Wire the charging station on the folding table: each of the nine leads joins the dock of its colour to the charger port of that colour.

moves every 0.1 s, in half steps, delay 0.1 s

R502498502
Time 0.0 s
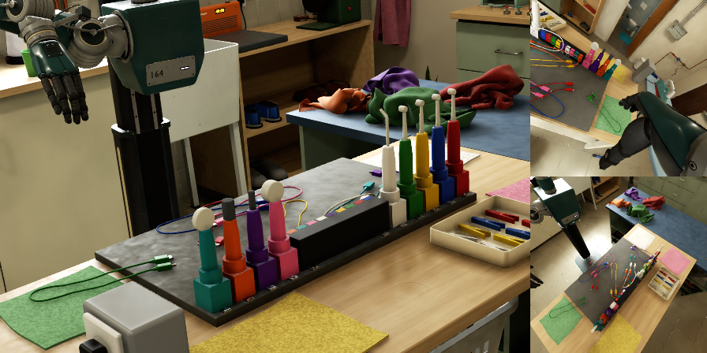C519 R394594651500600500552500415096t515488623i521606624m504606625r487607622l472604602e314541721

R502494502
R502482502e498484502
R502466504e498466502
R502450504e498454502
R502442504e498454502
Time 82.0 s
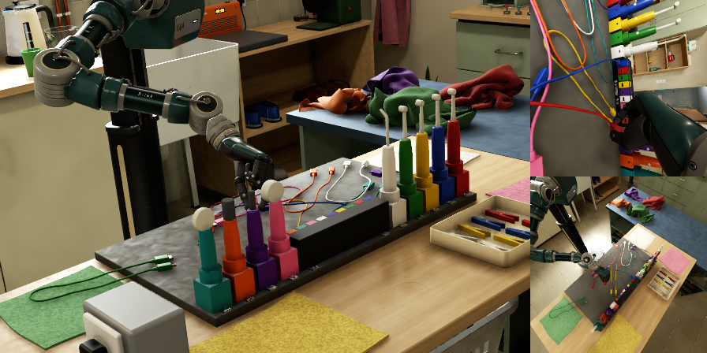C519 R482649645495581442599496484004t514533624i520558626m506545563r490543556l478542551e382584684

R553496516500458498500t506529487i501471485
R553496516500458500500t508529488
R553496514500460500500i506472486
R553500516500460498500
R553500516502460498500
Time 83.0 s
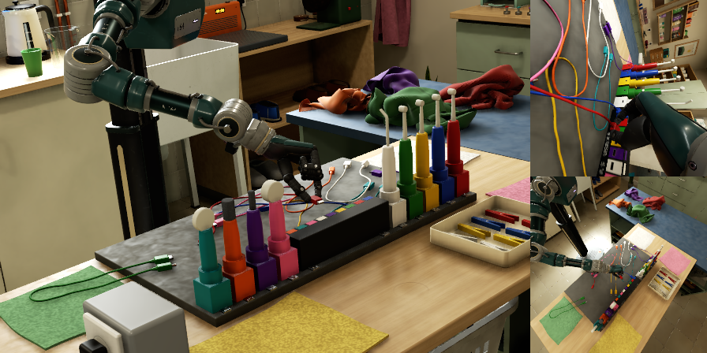C519 R510649650533582453586494551004t514533624i516558625m506545563r490543556l478542551e399582679

R552516506500466498500
R538526500500476498500
R524530495
R508522494t505528489i505475488
R502506500t504520493i503482493m500500499
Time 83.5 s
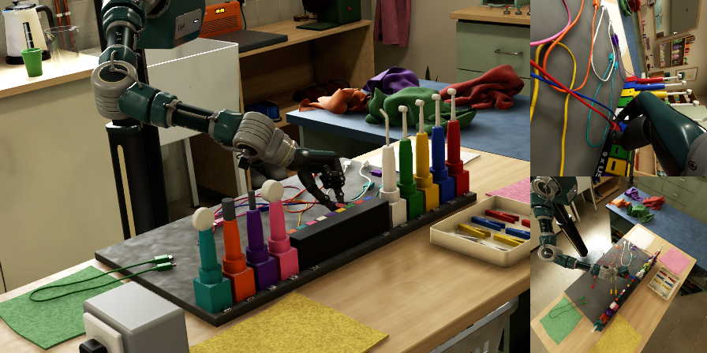C519 R521655650543581461574493567004t514533624i516558625m506545563r490543556l478542551e412593682

Rt503515495i502487495
hold
hold
Rt502514496
R504498498
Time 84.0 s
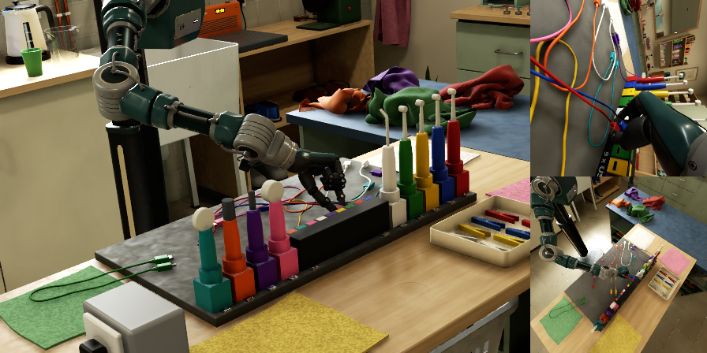C519 R521655650543581461574493567004t515533624i516559626m506545562r490543556l478542551e412594682

R513498489498498504500
R515498487496498504500
hold
R500498502
hold
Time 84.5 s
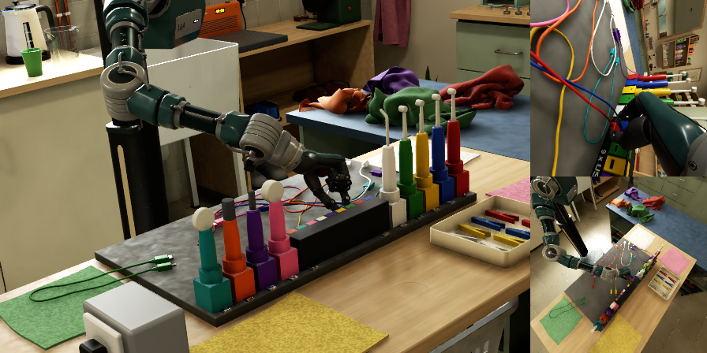C519 R523656648542581460573495568005t515532625i516559625m506545562r490543556l478542551e416594683

hold
R502498500
R504498496
R504498494
R504496496t501515495i502485495
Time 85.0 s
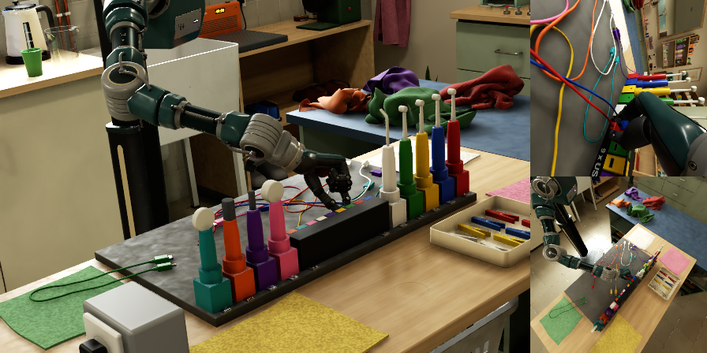C519 R524656647542581460573496568005t515532625i516559625m506545562r490543556l478542551e417594683

R500496498
R498496498
R502496500t501518494i503482493
R506498502t501521493i504479491
R504498500t501524491i504476489
